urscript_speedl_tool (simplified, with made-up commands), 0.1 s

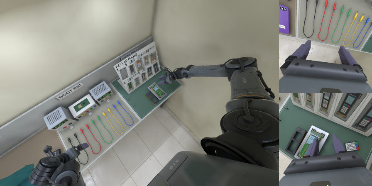R 186 816 486, -62 77 14, 23 1 97, 46. L -341 663 -70, 0 99 16, 71 -11 70, 94. Base. Head -40 66. Camera 890, 0 91 41, 100 0 0

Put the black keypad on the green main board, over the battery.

right: speedl(in_tool([-0.009, 0.044, -0.006, -0.47, 0.01, 0.51]), a=5)
right: rq_move(130)
left: speedl(in_tool([0.000, 0.000, 0.000, 0.00, 0.00, 0.00]), a=5)
left: rq_move(0)
set_base([0.000, 0.000, 0.00])
set_head([0.00, 0.00])
